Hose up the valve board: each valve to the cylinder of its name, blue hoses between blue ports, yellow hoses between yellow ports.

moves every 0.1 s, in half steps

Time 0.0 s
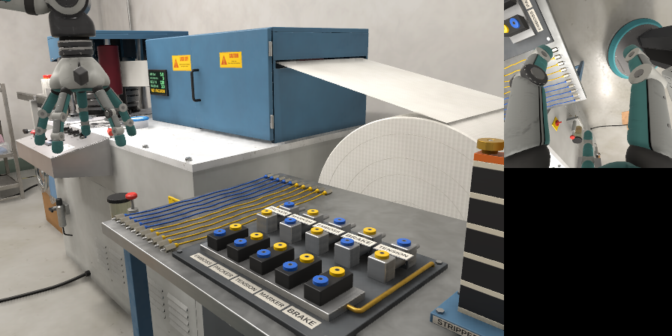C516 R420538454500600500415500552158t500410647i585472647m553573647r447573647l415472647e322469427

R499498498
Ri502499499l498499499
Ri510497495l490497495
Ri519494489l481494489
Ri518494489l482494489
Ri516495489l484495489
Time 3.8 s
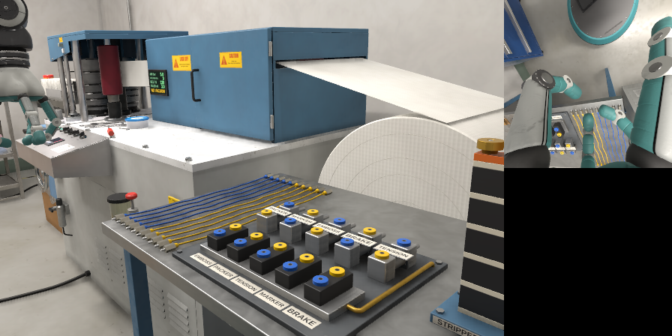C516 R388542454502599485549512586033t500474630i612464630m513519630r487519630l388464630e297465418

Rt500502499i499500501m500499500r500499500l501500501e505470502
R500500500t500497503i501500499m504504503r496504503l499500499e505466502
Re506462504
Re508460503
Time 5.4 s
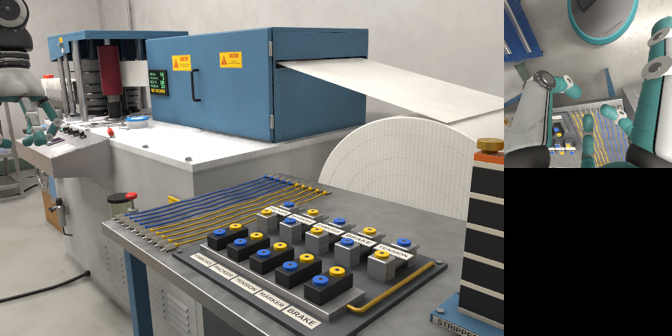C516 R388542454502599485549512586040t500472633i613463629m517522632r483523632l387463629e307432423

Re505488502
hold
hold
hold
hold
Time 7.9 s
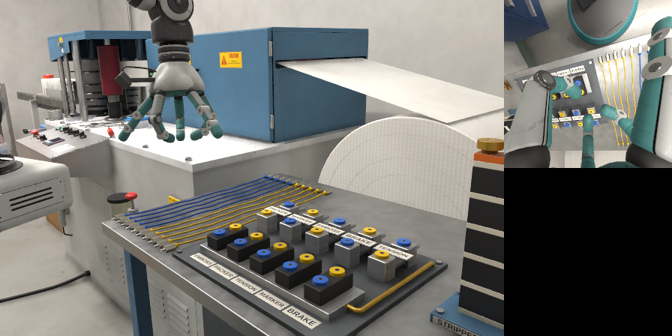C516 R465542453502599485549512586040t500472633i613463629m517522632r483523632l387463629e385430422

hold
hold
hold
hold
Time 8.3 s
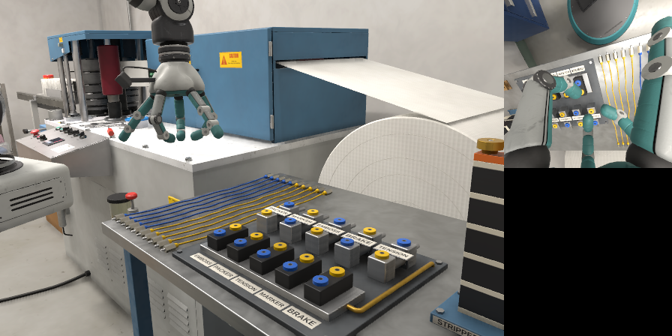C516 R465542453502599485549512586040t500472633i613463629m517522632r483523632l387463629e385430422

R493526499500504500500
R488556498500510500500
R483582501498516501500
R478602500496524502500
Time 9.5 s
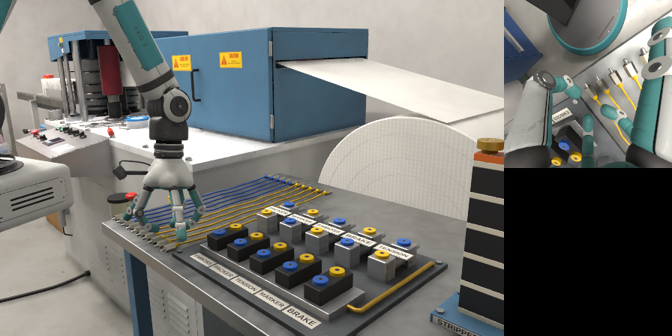C516 R455588453494598482576516563040t500472633i613463629m517522632r483523632l387463629e415438439

R499498498
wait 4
R499498498
hold
hold
R499524498499498498500
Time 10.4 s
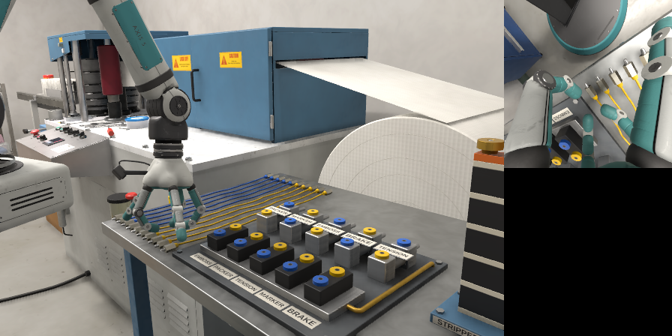C516 R455588453494598482576516563040t500472633i613463629m517522632r483523632l387463629e415438439

R499546498
R500542500500498500500
R500528500
R499516498
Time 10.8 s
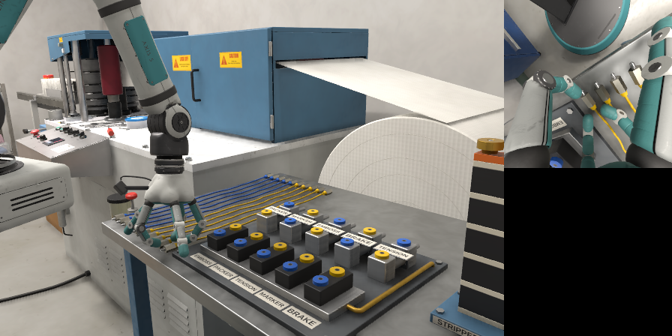C516 R455597453495598482575516564040t500472633i613463629m517522632r483523632l387463629e422442443

R499508498
R499506498m500501500
R499506498
hold
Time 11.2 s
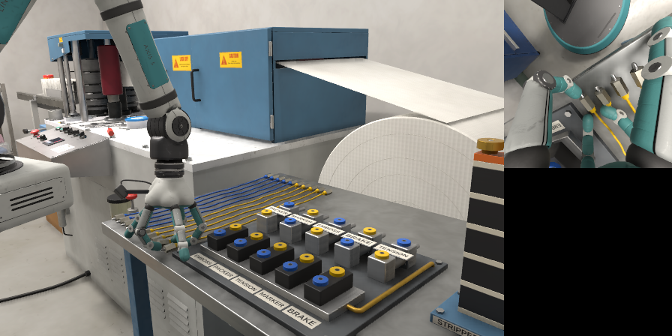C516 R456598453496598482575515565040t500472633i613463629m516522632r483523632l387463629e423443444

Rm500502501
hold
Rr500501502
Rm501502502
hold
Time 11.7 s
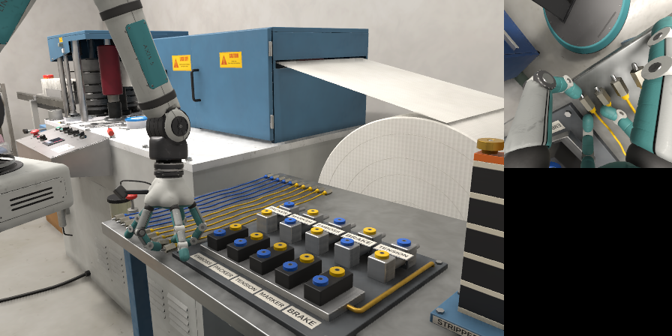C516 R456598453496598482575515565040t500472633i613463629m516522632r483523633l387463629e423443444

hold
Rm501502502
hold
hold
R499502498t500504500m498498501r502497500
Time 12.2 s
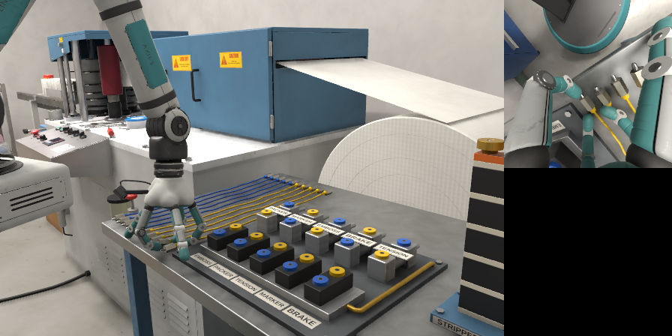C516 R456598453496598482575515565040t500472633i613463629m516522633r483523633l387463629e423443444

Rt500505500m497496500r503496500
Rt500505500m497496500
Rt500505500m497496500r503496500
R497502497t500504500m497496500r503496500
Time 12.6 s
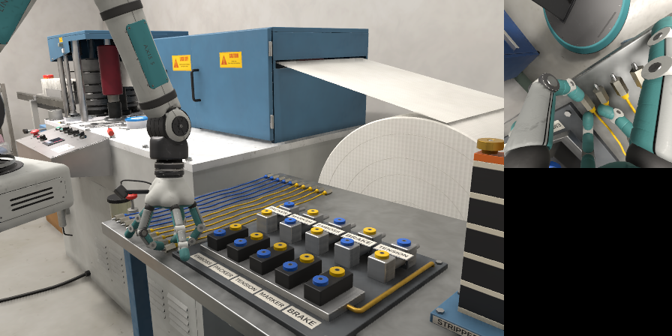C516 R456598453496598482575515565029t500478633i613463629m513518633r486519633l387463629e423443444

Rt500504500m497496500r503496500
Rt500504500m497496500r503496500
Rt500504501m497496500r500499500
Rt500499500m499499499r501499499
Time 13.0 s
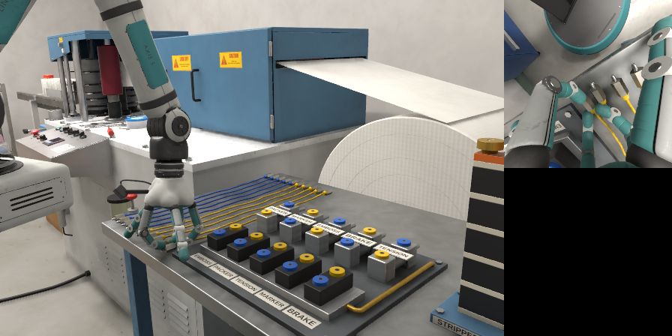C516 R455598453495598482575515565022t500482632i613463629m511515634r488516634l387463629e423443444

Rt500502499i498501502m498497498r503497498l502501502
Rt500504497i494502505m497496496r505495496l506502505
Rt500505497m496495496r505494496
R499498498i494502505l506502505
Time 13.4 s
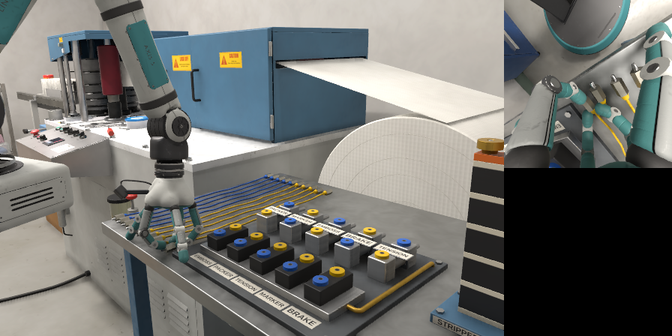C516 R455598453495598482575515565020t500483631i608465633m512514633r488515633l392465633e423443444

R499490498i494502505l506502505
R499476498i494502505l506502505
R499460498i494502504l506502504
R499454498i494502504l506502504
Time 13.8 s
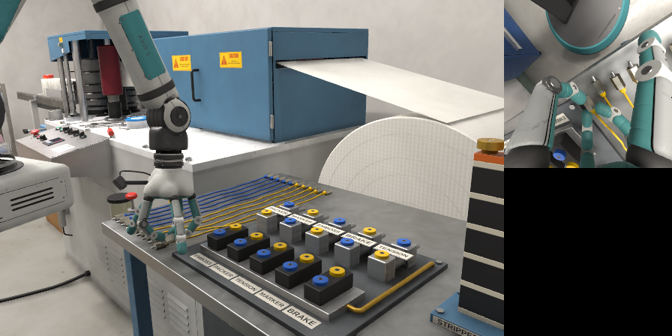C516 R455592453495598482575515565020t500483631i601467638m512514633r488514633l399467638e419440442

R497460499i493502504l507502504
R499472498i493502504l507502504
Ri493502504l507502504
Ri493502504l507502504
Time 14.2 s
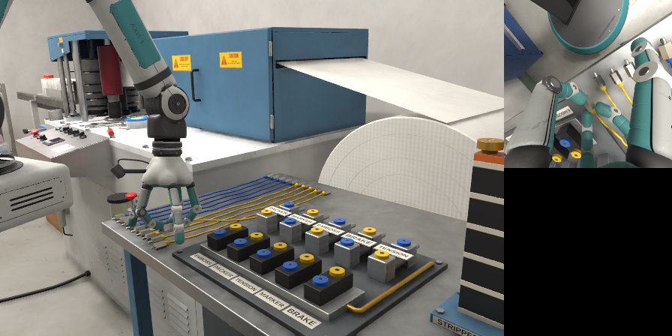C516 R455587452495598482575516565020t500483631i594470643m512514633r488514633l406470643e414437439

R500500500
hold
hold
R499470498502498499500
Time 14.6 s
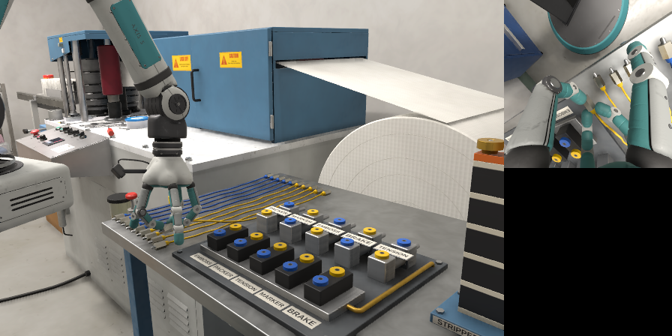C516 R455586453495598482575516565020t500483631i590471645m512514633r488514633l410471645e414437439

R499440498505496496500t500505497i499500500l501500500
R497410497508494492500
R498390496510492492500
R506380493511490491500
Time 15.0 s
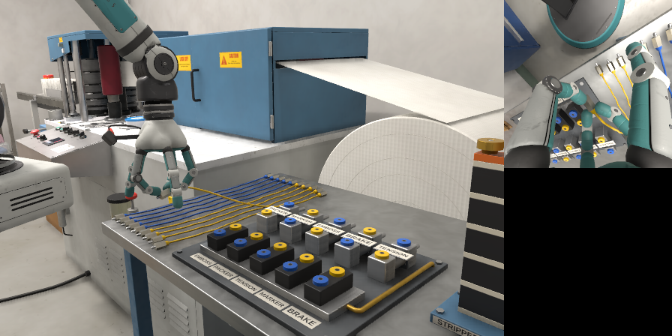C516 R456565452502599488572507569020t500483632i589471645m512514633r488514633l411471645e395431428

R518378490513490490500
R541386483515488489500
R563402474517486489500
R588428466517486489500
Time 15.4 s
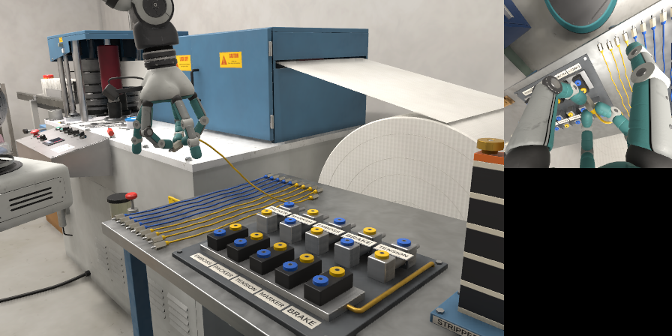C516 R466542448511599502564491576020t500483632i589471645m512514633r488514633l411471645e375431418

R607454460519486488500
R618478455519484488500
R619494453521484487500
R619502453521484489500
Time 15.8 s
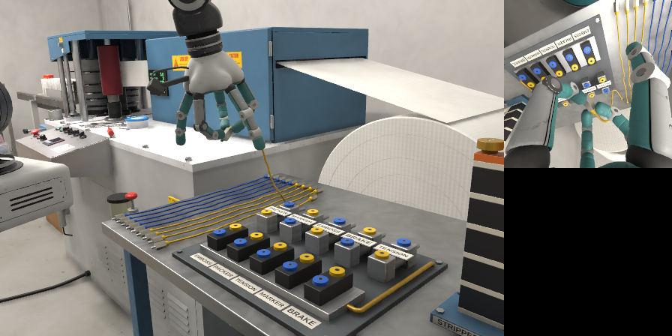C516 R492537439518596519554474580020t500483632i589471645m512514633r488514633l411471645e387430422

R619504453521484489500
R619506453521484489500
R617506453521484489500
R617506453521484489500
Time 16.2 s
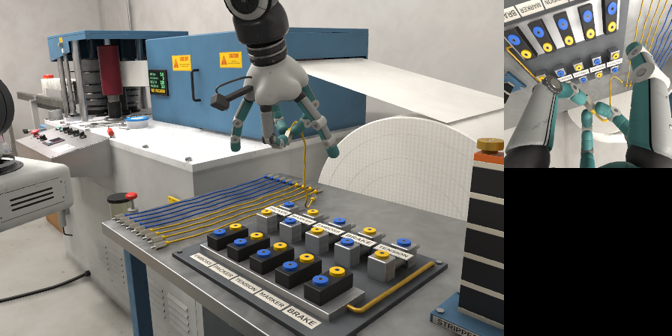C516 R519538429521590537541457580020t500483632i589471645m512514633r488514633l411471645e412435418

R618508455521484489500
R616518456520486492500
R610530458519488494500
R598552464517488493500
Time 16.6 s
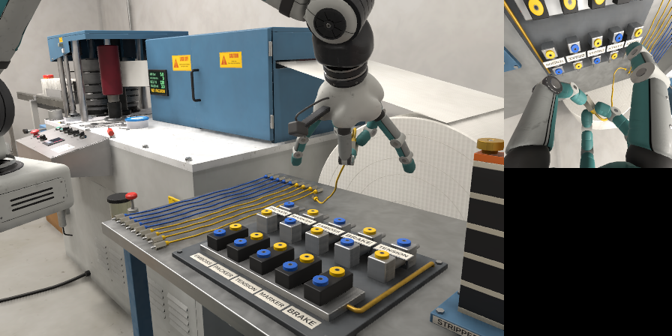C516 R544543420521582553530443577020t500483632i589471645m512514633r488514633l411471645e437449409

R579572471515490494500
R547580483511492495500m494496496r506496496
R521576493509494496500
R506560500506498498500
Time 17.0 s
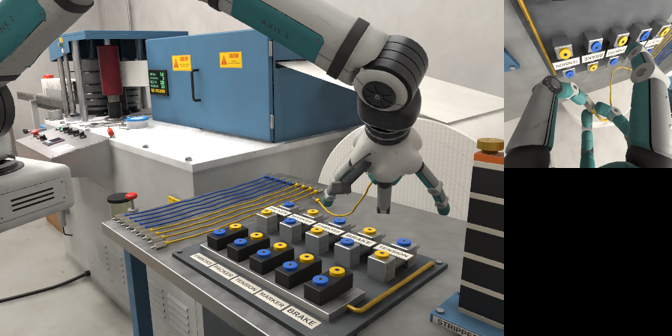C516 R554560416519577561524436573020t500483631i589471645m512514633r488514633l411471645e452466403

R500544500502500499500
R498522501
hold
hold
hold
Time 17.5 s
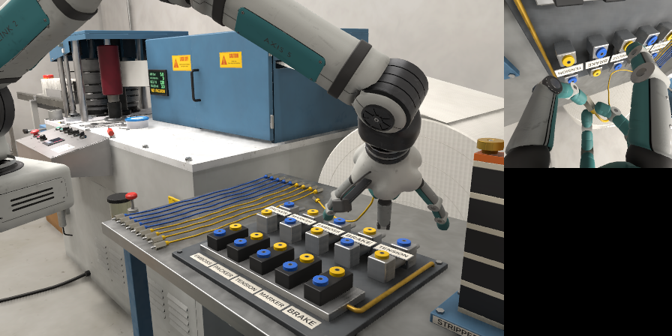C516 R554564416519577561523436573020t500483631i589471645m512514633r488514633l411471645e454469402

hold
R496498502
R495498504
hold
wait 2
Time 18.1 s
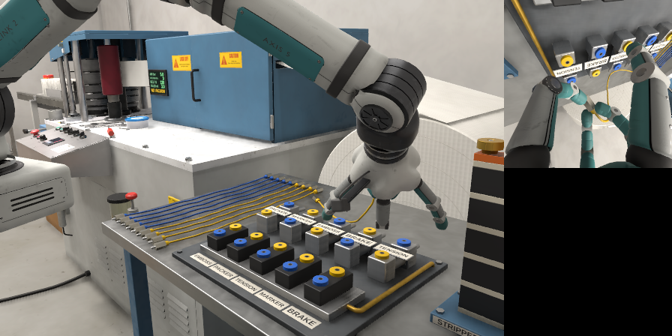C516 R554564417519577561523436573020t500483631i589471645m512514633r488514633l411471645e454469402

R498516496
R500536494
R498552496
R497556499
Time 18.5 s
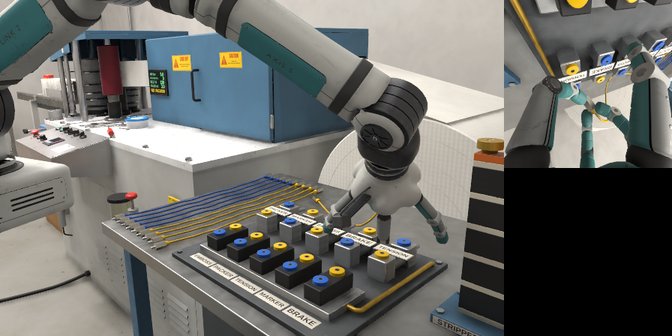C516 R554571416519577561523436573020t500483631i589471645m512514633r488514633l411471645e457472401

R498550501
R498534501
R498520501
R497512499t500504498m493497497
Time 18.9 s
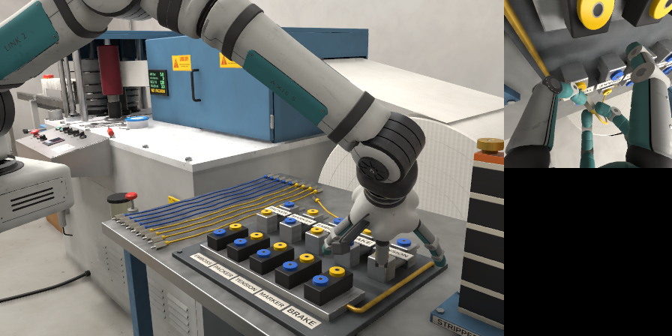C516 R554580416519577561523436573020t500483632i589471645m512514633r488514633l411471645e459477401

R497508497
R497504497
R497502497
R497504497
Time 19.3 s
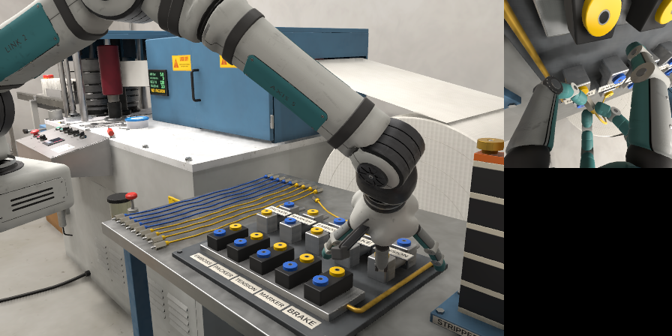C516 R554582416519577561523436573020t500484632i589471645m512515634r487515634l411471645e459478400

R496504495
Rt500502498m494495495
R495502493
R494502492t500501499
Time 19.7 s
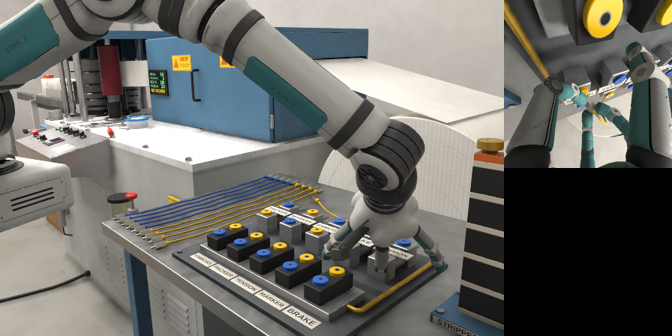C516 R554582416520577561523436573020t500485631i589471645m511516634r487516634l411471645e459478400

R494502492500500500500
R494502492m494494494
R494502492498500501500
R494500492496500502500t500501499m496493495r505494495
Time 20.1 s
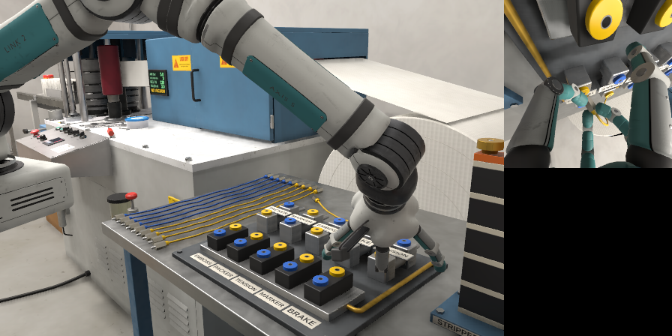C516 R554581415520577561523436573021t500486630i589471645m512517634r487516634l411471645e459478400

R494500492493500503500
R495502493493500503500
hold
hold
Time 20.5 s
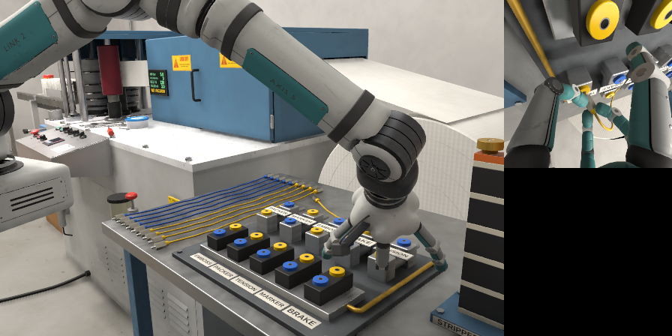C516 R553581414519579558524439575020t500486630i589471645m512516634r488516634l411471645e459477400

R498498501500500500500
hold
hold
R497502499m495496497
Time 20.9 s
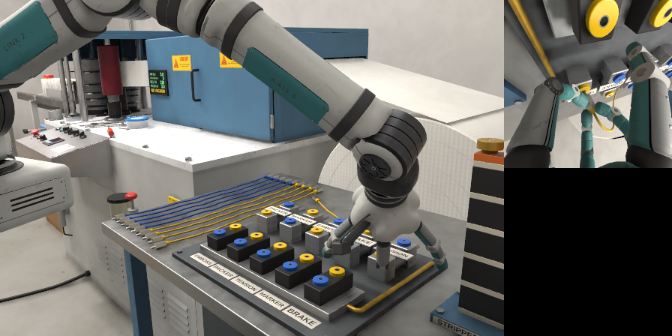C516 R554580414519579558524439575017t500486630i589471645m512514633r488513632l411471645e459476401

hold
hold
hold
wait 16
R495508498496500502500t500501499i501500500m495496496r505496496l499500500
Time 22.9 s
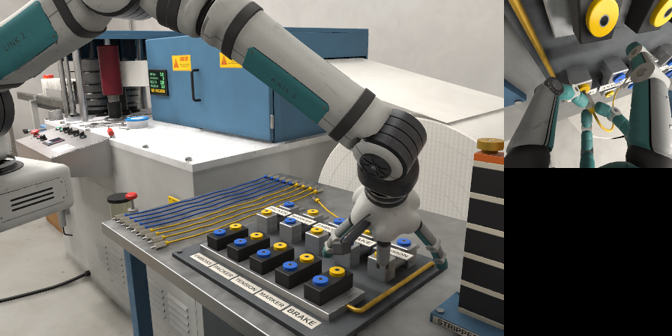C516 R554580414519579558524439576017t500486629i589471645m512514633r488513632l411471645e459476401

R494510496491500504500t500504498m493494495r507494495
R492510497483500507500t500504497m493493494
R493506499475500508500t500503498i499500500r507493494l501500500
R494504502462500514500
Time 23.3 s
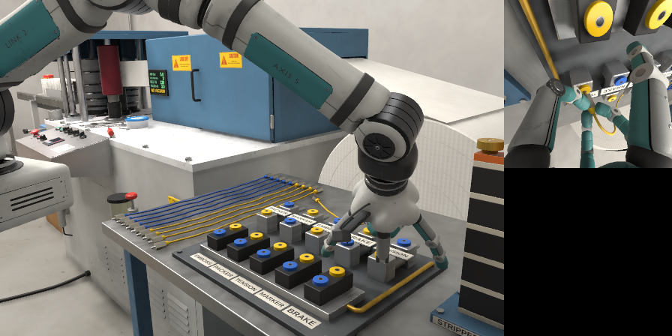C516 R553580414515588546526452584015t500490627i589471645m512514632r488514632l411471645e458474404

R498502505454500515500
R498502505460500512500
R497500499468500511500t500498501i501500500m496497498r505497498l499500500
R497500497472500510500t500497502i504499499m499500501r502500501l496499498
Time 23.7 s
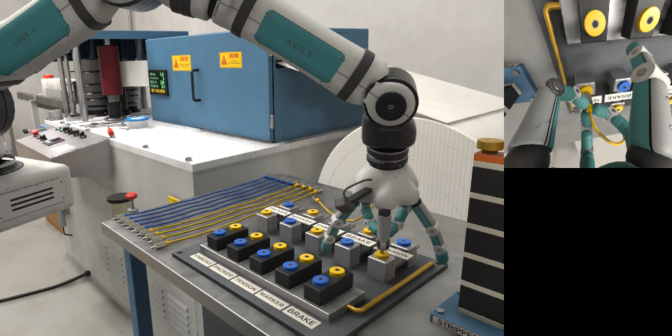C516 R553579413506598520529479593010t500488628i590471645m509510629r490510629l411471645e459473412

R496500500473500509500t500496503i508498496m500502503r500503503l492498496
R496500502475502508500t500498502i509497495m499501502r502501502l491497495
R498502501477502507500m498500501r502500501l492498496
R497502499484500504500t500501500m498499500r502499500
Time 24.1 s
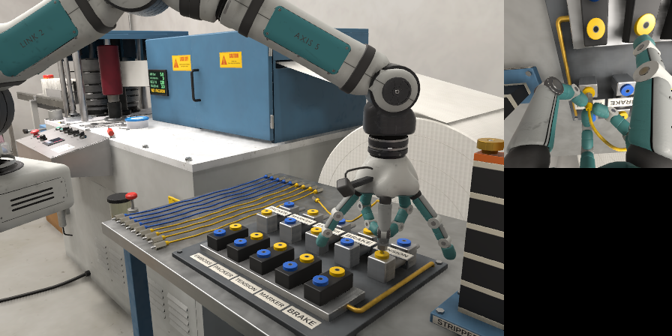C516 R553579413501600503531497595011t500486630i598468640m509510630r491510630l401468640e460474417

Rt500502499m498498500r503499499l499500499
Rt500503499i499500500m498498500r502499500l501500501
Rt500503498i498501501m498498499r502498499l502500501
Rt500503498i497501502m498498499r503498499l503501502
R496504500t500504498i497501502m497497499
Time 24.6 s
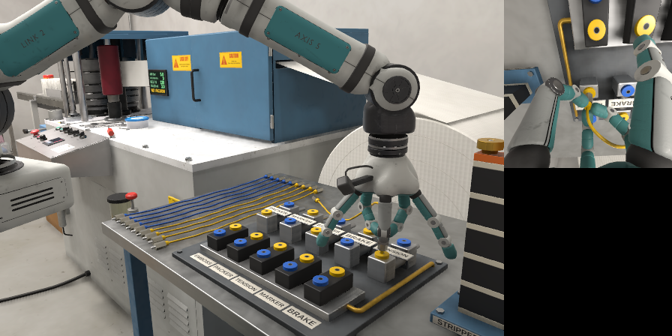C516 R553579413501600501530498595008t500487630i597468641m508509629r492509630l403468641e460474417

Rt500504497i497501502r503497498l503501502
Rt500505497m497497498
R496504502498500501500t500506496i502500499m496496497r504496497l499499499
R496504506496500502500i504499497l496499497
R495508504t500507495i505498497m496495496r505495496l495498497
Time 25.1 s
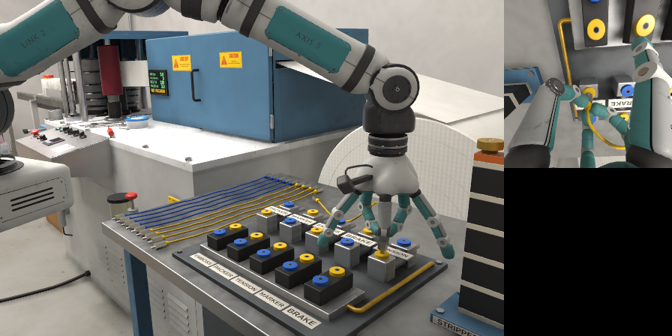C516 R553579413501600500530500595008t500488630i596469641m507509630r492509630l404469641e460474418

R494510502i504498497m495494496l496499497
R496514500t500508494r505494495
R496520500m494494495r506494495
R493522499
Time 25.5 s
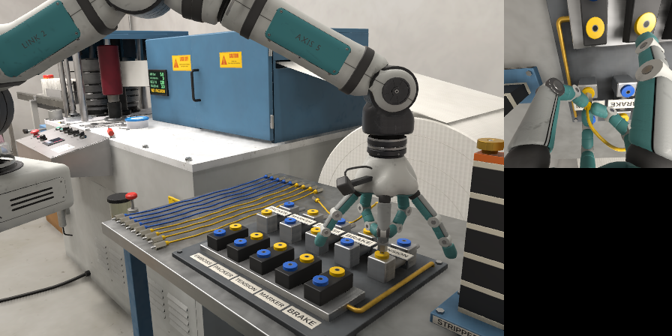C516 R553580414501600500530500595008t500487631i600467639m507509629r492509629l400468639e461475418

R493524499t500510492r506493495
R493528499
R494530500t500511492i499501501m494493495l501500501
R494530500
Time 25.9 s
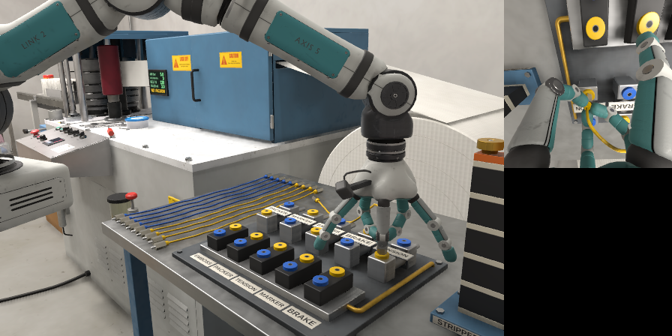C516 R553581414501600500530500595008t500487630i600467639m508508628r492509629l400467639e461475418

Rt500512491r507492494
Ri499500501m493492494l501501501
hold
Rt500513490i498500501m492491493r508491493l502501501
R495520498
R495512498
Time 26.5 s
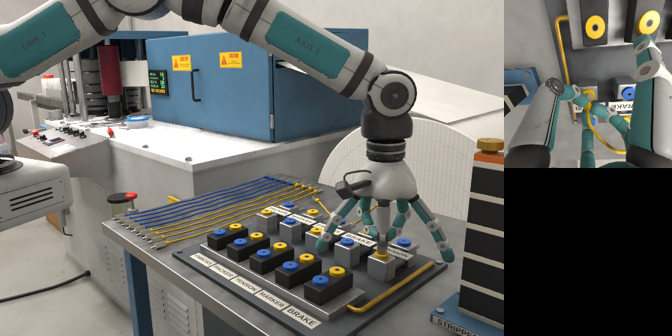C516 R553581414501600500530500595008t500487630i598468640m508508629r492509629l403469641e461475418

R497502499500500500500t500514488i499501501m491490492r509490492l501500501
R497498499
R497498499t500511490m493492493r507492493l501500501
R497498499t500504496m498497497r502497497l501500500
Rt500500499i500499499m500500499r500500499l500500499
Rt500499499m500501499r499501499
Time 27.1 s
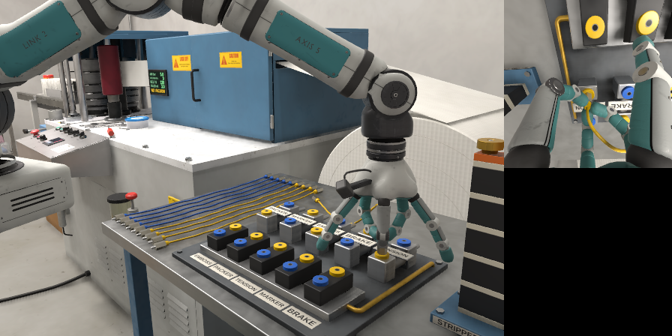C516 R553581414501600500530500595008t500487631i597469641m508508630r492509630l404469641e461475418

R497496499m501501500
Rt500498500m501502500r499502500l499500500
Rt500496500m502503500r498503500
Rt500492501i505499497m504507501r496507501l495498497
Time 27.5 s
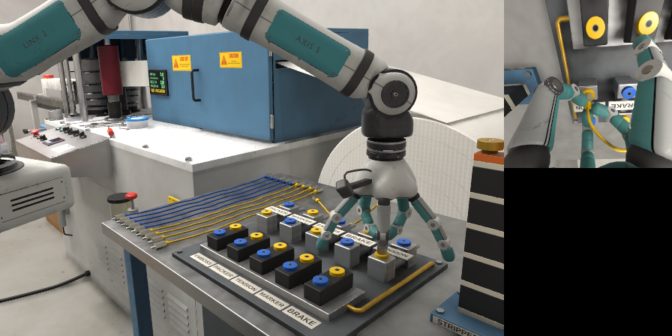C516 R553581414501600500530500595012t500485631i597468640m509510629r491511629l402468640e460474418

Rt500489501i508498495m506510502r493510502l491497494
Rt500488502i509498494m508512503r492512503l489496493
Rt500488503i508498494m508512504r492512505l491497493
Rt500491503i507498495m506509504l493498494
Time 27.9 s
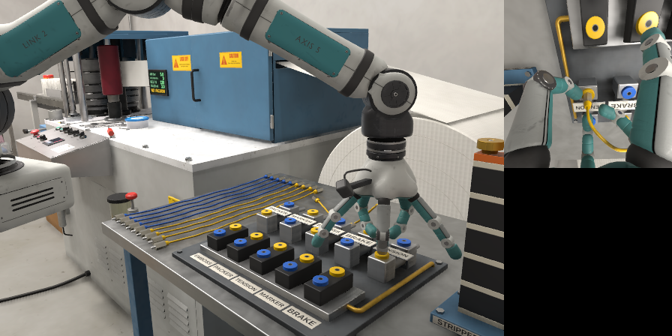C516 R553581414501600500530500595039t500472633i605466635m516521632r483522632l392465634e460474418

Ri505498496
Ri504499497l496499497
Ri503499497
hold
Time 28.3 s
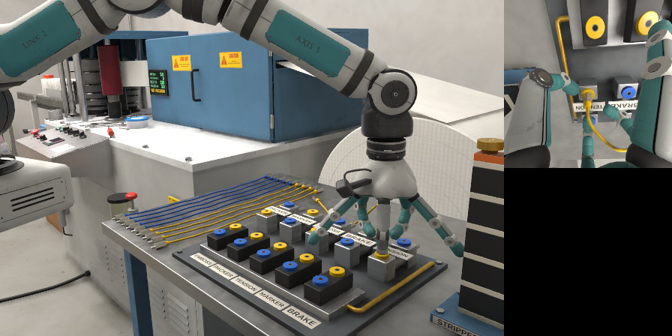C516 R553581414501600500530500595050t500466635i611464631m520527635r480527635l387463629e460474418

R497496499
R497494499
R497492499
R497490499
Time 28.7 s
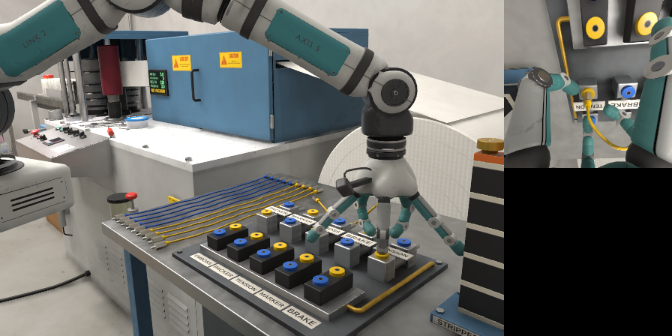C516 R553580414501600500530500595050t500466635i613463629m520527635r480527635l387464629e460474418

R497486499501500502500
R497480499
R497476499
R497474499
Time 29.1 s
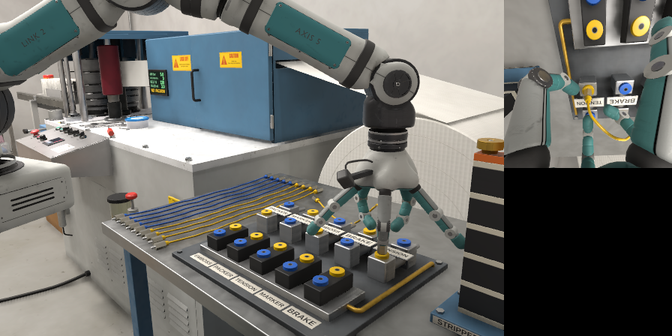C516 R553576414500600500530500595050t500466635i613463629m520527635r480527635l387464629e460473418

R497476499
R497476499
R497472499
R498466501
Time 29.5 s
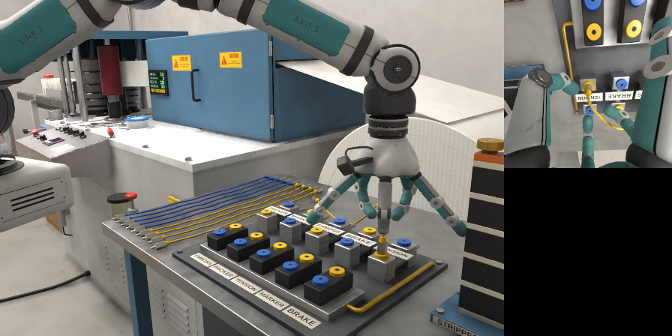C516 R553571413500600500530500595050t500466635i613463629m520527635r480527635l387464629e458471418

R498460501
R498444501
R495432504500504500500
R492428534500526500500
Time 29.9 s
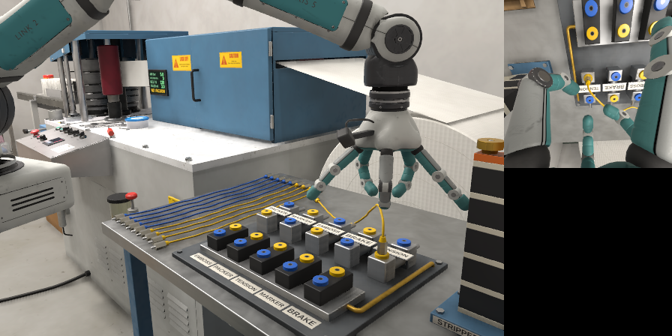C516 R553560414500600500532500595050t500466635i613463629m520527635r480527635l387464629e455467418

R491432567500550500500t500502498m499499498r501499498
R489454587500564500500t500505498m497497498r503497498
R488478592500572500500
R489492587501574502500t500506497i499500501m497496498r503496498l501500501
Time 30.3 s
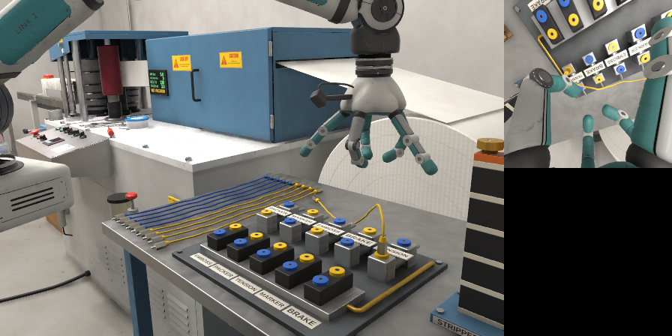C516 R551550432500600499571500571044t500470633i613463629m518525633r482525633l387464629e452462426

R489496583501574502500t500498500i500500501m499498500r501499500l500499500
R489500578502574499500t500501500m500499500r500499500l500500499
R488500576501574497500t500503499i498501502m496494497r504494497l501500501
R490500574500574500500t500498500i500501500m501500500r499500500l499500499
